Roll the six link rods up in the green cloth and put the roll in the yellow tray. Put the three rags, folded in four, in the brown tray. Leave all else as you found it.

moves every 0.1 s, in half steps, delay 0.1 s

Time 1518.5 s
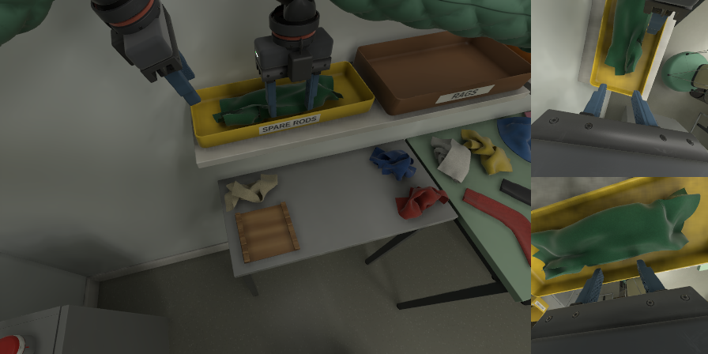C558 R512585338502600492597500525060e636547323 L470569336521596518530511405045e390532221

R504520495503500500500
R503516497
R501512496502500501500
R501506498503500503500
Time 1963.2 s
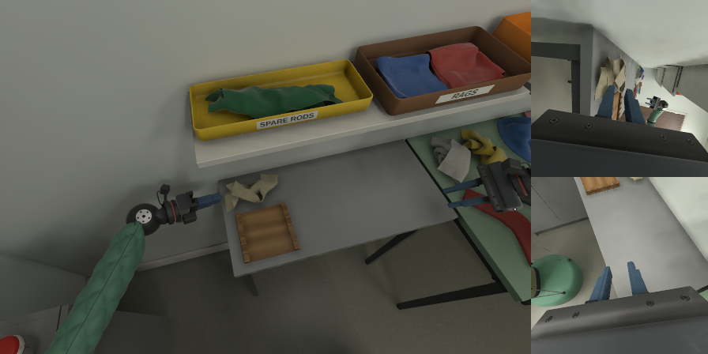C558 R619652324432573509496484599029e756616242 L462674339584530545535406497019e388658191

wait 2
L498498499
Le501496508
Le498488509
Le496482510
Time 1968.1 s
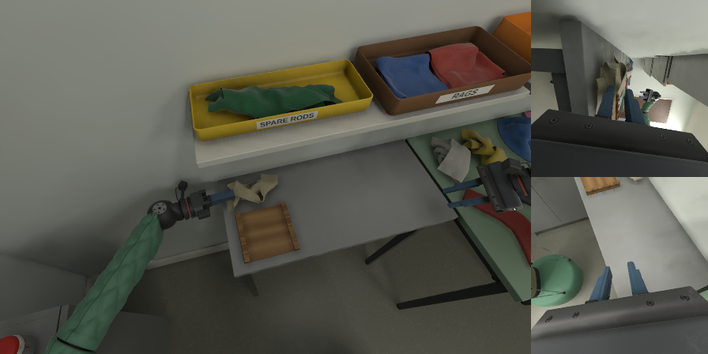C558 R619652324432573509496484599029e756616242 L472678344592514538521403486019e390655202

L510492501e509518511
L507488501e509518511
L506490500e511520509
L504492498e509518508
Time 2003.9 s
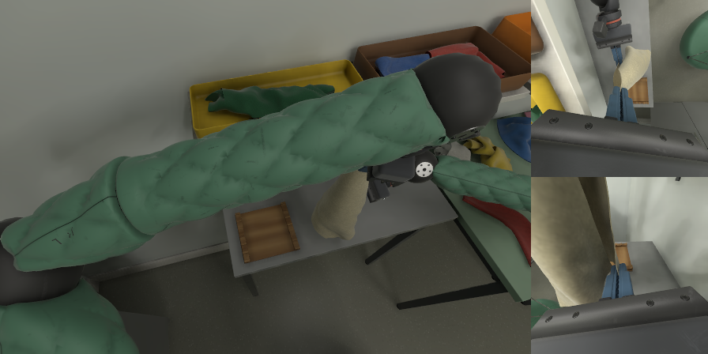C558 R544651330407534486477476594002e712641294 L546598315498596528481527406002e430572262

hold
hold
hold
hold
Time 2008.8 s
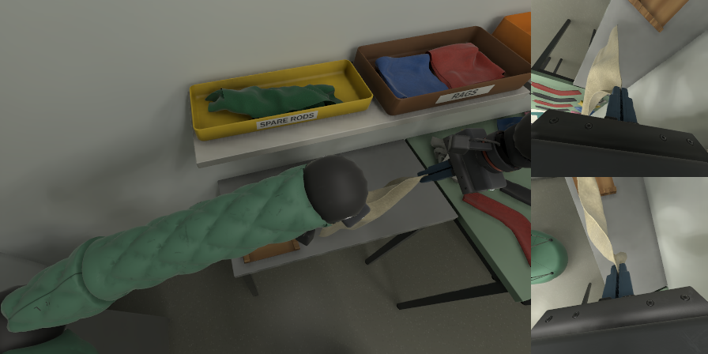C558 R586620322468592524486470594002e725592285 L539619310530587539440486578002e408604249

hold
hold
hold
hold
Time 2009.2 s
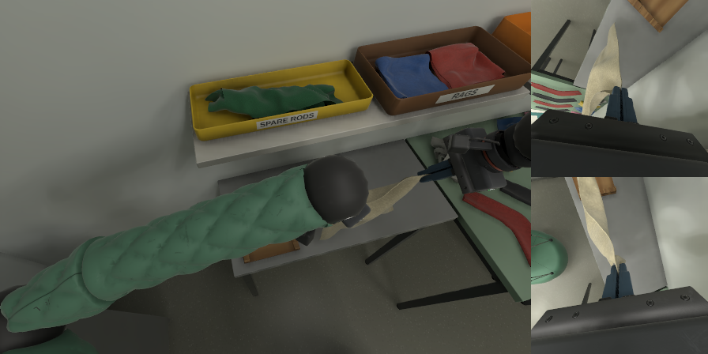C558 R586619322468592524486470594002e724591285 L539619310530587539439486578002e408604249

hold
hold
hold
hold
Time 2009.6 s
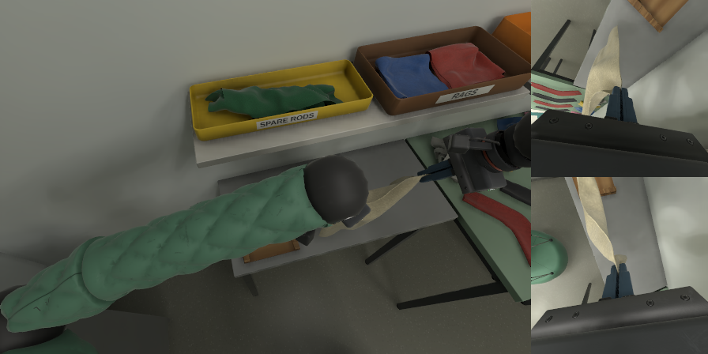C558 R586619322468592524486470594002e724592285 L539619310530587539439486578002e408604249

hold
hold
hold
hold
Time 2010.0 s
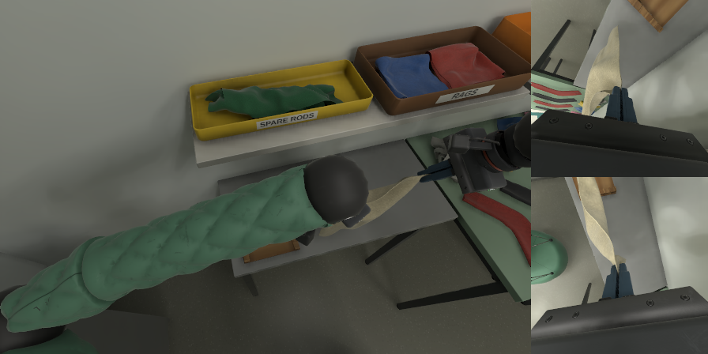C558 R586619322468592524486470594002e725592285 L539619310530587539439486578002e408604249

hold
hold
hold
hold
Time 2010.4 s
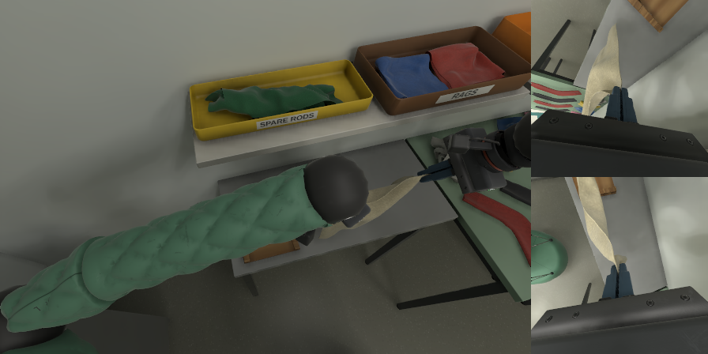C558 R586619322468592524486470594002e725592285 L539619310530587539439486578002e408604249

hold
hold
hold
hold
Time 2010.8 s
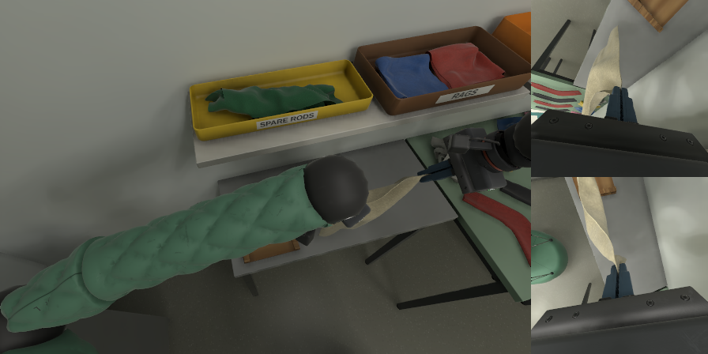C558 R586619322468592524486470594002e725592285 L539619310530587539439486578002e408604249

hold
hold
hold
hold
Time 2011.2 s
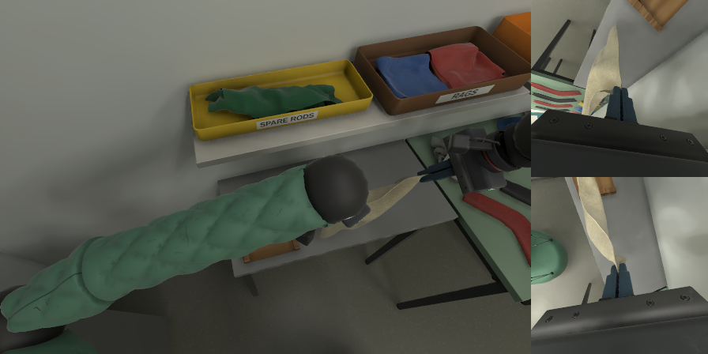C558 R586619322468592524486470594002e725592285 L539619310530587539439486578002e408604249

hold
hold
R503504487497498497500 L499504486497502497500
R507512474493496496500 L499510473493504496500
R510518464488496492500 L500514463488506495500
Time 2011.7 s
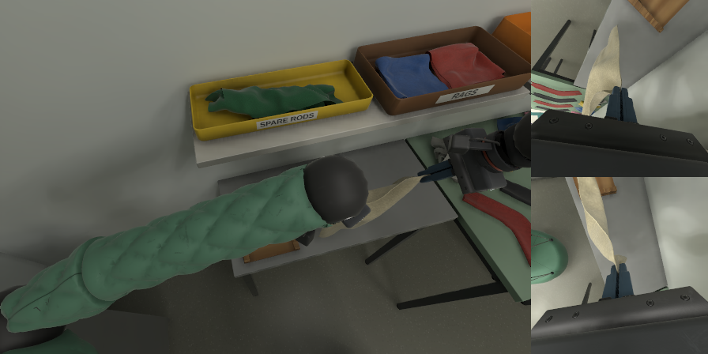C558 R586620320469592522484472595002e725592284 L539620309531587537440488579002e407605248

R513520458485496490500 L501516456484508494500
R515524455482496490500 L502520452482510493500
R514526454482496490500e502504501 L503524450482510493500e486522488
R514526456484496491500 L502522454485508493500
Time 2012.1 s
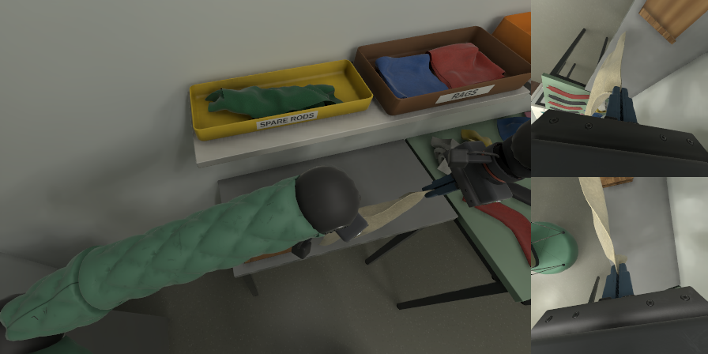C558 R589625313473595513481482596002e725593284 L539624301536589528444497582002e405608246

R513524461485496493500 L501522459487506494500
R509524471490496494500 L501522469490506496500
R506524481494498495500 L500520479494504498500
R502520494 L498518493
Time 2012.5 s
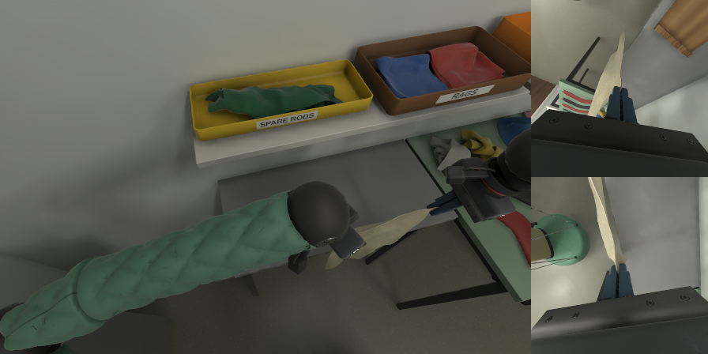C558 R592631305478598502477493597002e726594284 L540629293541590517448508585002e403612243

R500518506502502501500 L496520505500498500500
R497516519506502502500 L496518517506496502500
R493518526511502502500 L493516526509496502500
R491516532513502503500 L491516532513494503500
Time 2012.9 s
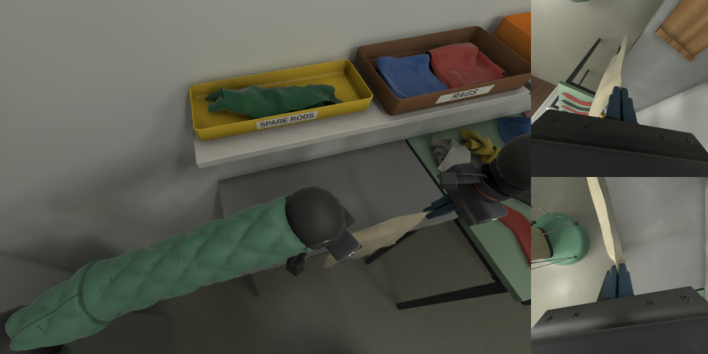C558 R592635308478597504478491597002e726597284 L539634295540590519447506584002e403615243

R490516536515502505500 L488518535514494502500
R491516537516504503500 L490516533516494503500
R491516537516504503500e493506508 L491518535516494503500
R491518535516504503500 L491520535515492505500
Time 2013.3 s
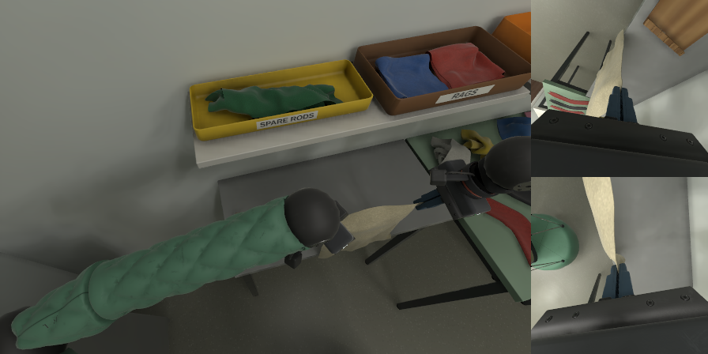C558 R590639315476596513480482596002e726599284 L537637302538588528444498583002e403616242

R491518535517504504500 L490520536513492503500
R491522537517504504500 L490520536516492503500
R490520539517504504500 L490522536519492503500
R490520539520504504500 L489522538517492504500e503516503
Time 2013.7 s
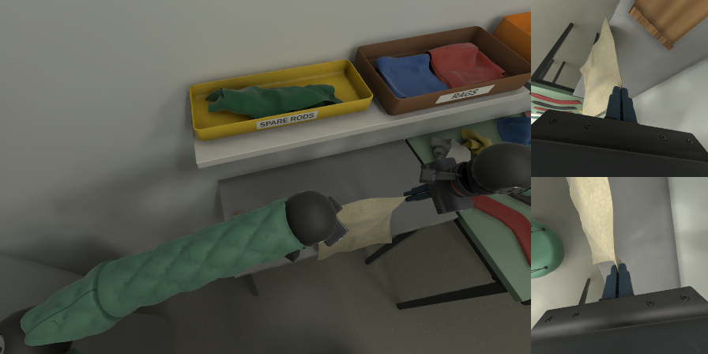C558 R588645324474593526484469594002e726601285 L535643311533585540439487578002e403620242

R490520539520504504500 L489522538517492504500e503512503
R492522540520504504500 L490520539517490504500
R490520539517504504500 L490520539517492504500
R490522539517504504500 L490522539516492503500
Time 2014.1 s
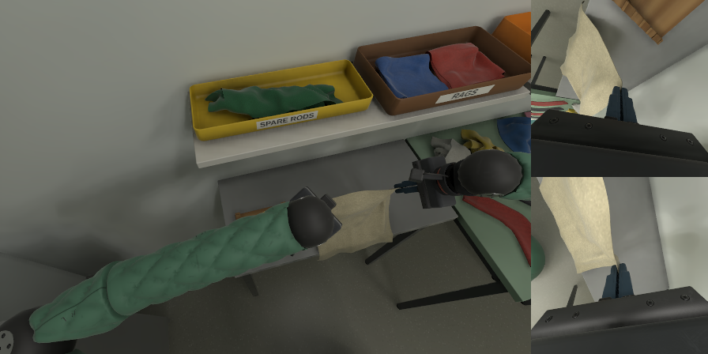C558 R587649332472589537487458590002e725603286 L534647318528581551435477573002e403621243

R490520542517502504500 L490522539515492505500
R492520540516502503500 L490522539515492505500
R490522539516504503500e488518514 L490524539515494507500
R490520539515504505500e483514514 L490522539513494506500
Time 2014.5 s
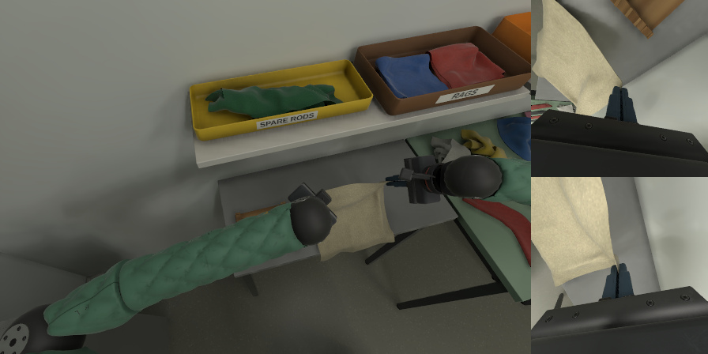C558 R585655342471582548490447584002e723608288 L532653328522576561432467566002e405626245

R489518538515502505500 L490518539512494505500
R490514539513502503500 L490516536510494504500
R491510537510502501500 L490508536509496505500
R492506533507502501500 L492506533506498505500
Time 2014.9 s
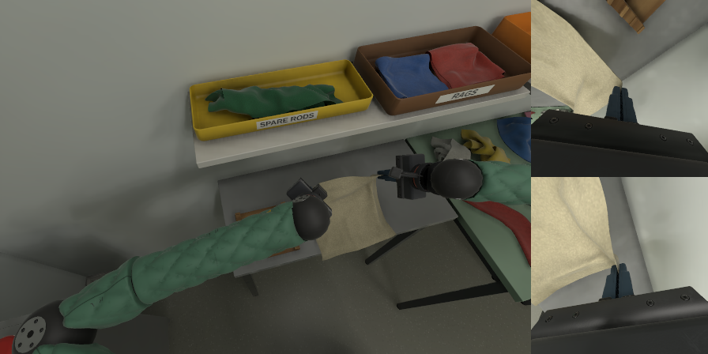C558 R583659350470577556493439579002e721611290 L530657336517572568431460560002e407629247

R491502535506502502500 L492502533505498504500
R491498535 L491500535505498504500
R491498535504500501500 L488500535
R490498533504500501500 L490500533503498503500
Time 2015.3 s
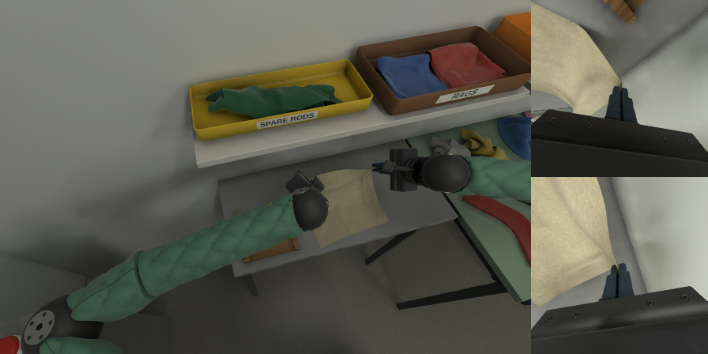C558 R581660357469575559494437578002e720612291 L529658343514570570432456559002e408629248

R490500533504502501500e479504519 L491500532503498503500
R492498530e481502516 L494498529503498503500
R493498526504500501500e483504514 L493498526503498503500
R494500519e485506511 L493500520
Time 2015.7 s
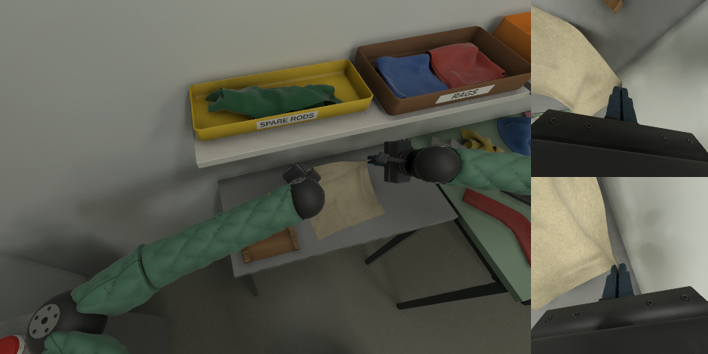C558 R580660364469574560495436576002e717612294 L527659350512570571432454557002e410628250

R495496515503500500500 L494496516
R496494507 L496496507502500501500
hold
hold
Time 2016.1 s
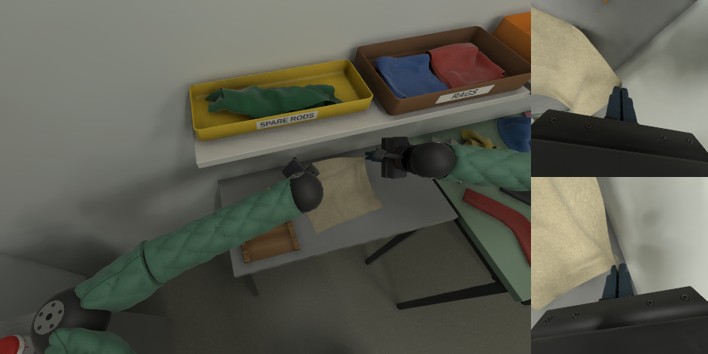C558 R579661368469573561495434575002e716612295 L526659354511569571432453556002e411628252

hold
hold
R504498490 L502500486
R506498481501496498500 L505500476499498502500
R508498472500494497500 L509500465499498504500
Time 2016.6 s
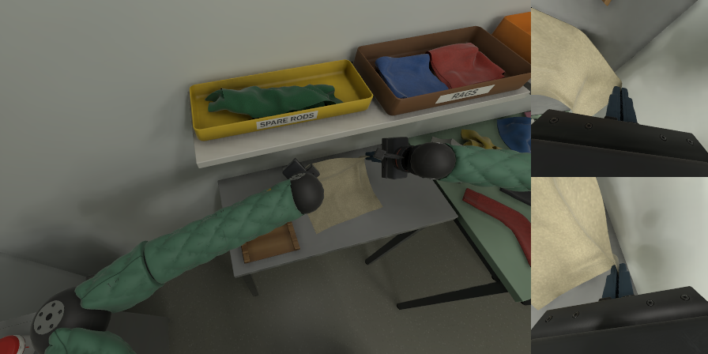C558 R580661366469573561494434575002e717612294 L526660352510569571432453556002e411628251

R508498470498494496500 L511500462499498504500
R508500467498494496500 L511502459498496506500
R509502465498494496500 L512504455496496505500
R509502465497492497500 L513504458496498505500
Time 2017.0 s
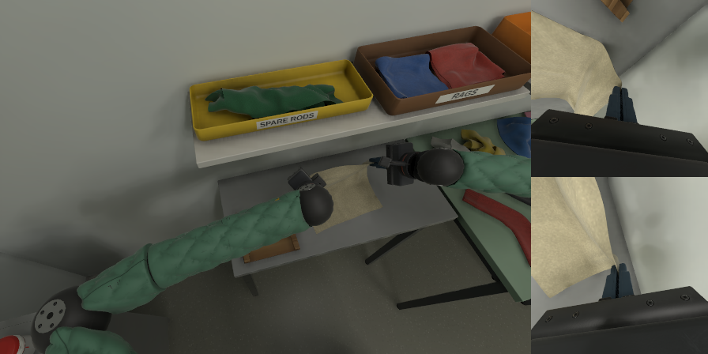C558 R582661360468574559489435576002e720612292 L529660344506571570433451555002e412628252

R509502465497492497500 L513504458496498505500
R508504470498494496500 L511506459498498506500
R506508471498494496500 L510510461498498506500
R505514473498494496500 L509516463495500506500
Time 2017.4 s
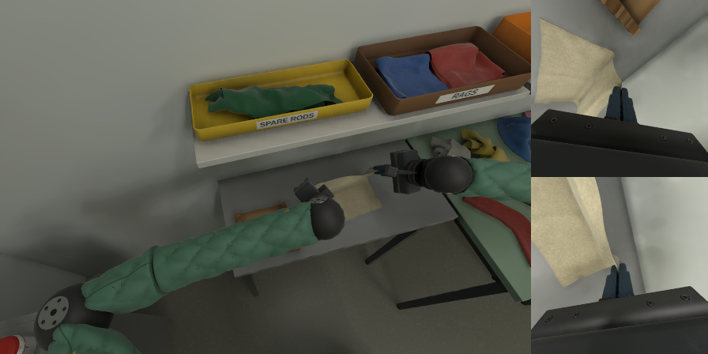C558 R583663354467576556484437576002e722612289 L532662336503572569434450556002e412628253

R507518474498494496500 L509520463495500506500
R507522474498492496500e505506497 L510522464496500507500
R507522474497492497500e503504497 L509522465495498509500
R505524476497494497500e501504498 L509524465493498508500
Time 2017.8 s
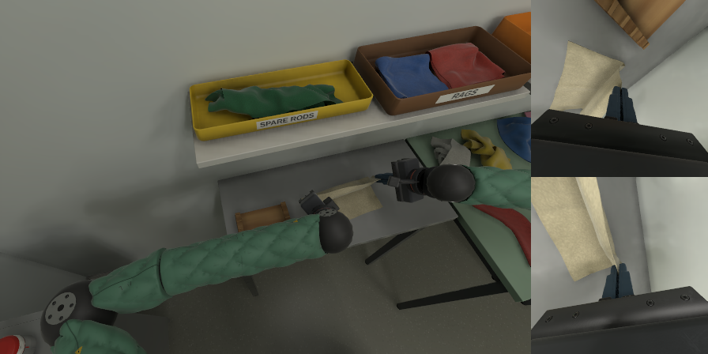C558 R585667349467578553479439576002e724613287 L534667329500575567436449557002e414629254

R505524476498496496500e500508500 L508524467495500506500
R505526473497496495500 L506526466495502506500
R505526473497496495500 L508526467493502508500
R507528474497496495500 L508528467492502506500
